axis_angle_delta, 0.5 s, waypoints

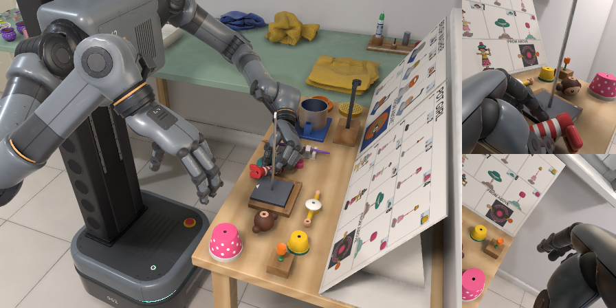R 507 -351 238, 0 0 -100, 100 0 0, 96, tips 17 -13 122, 29 106 123, 6 107 125, -18 107 121. L 533 -33 28, -22 -74 -63, -88 43 -19, 7, tips 17 -30 123, 25 -63 125, 6 -44 74, -13 -40 66. Base. Camera 836 -779 680, -39 70 -60, 88 47 -3

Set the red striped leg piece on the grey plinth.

right position: 0.0 0.0 0.0
left position: -2.0 -1.4 7.1; rotation: 0.84 -0.51 -0.17 20.5; gripper: 0.0; thumb: 0.1 -0.7 -0.2; index: 0.0 0.7 -0.2; middle: 0.0 0.0 -0.6; ring: 0.0 0.0 -0.5
base: 0.0 0.0 0.0
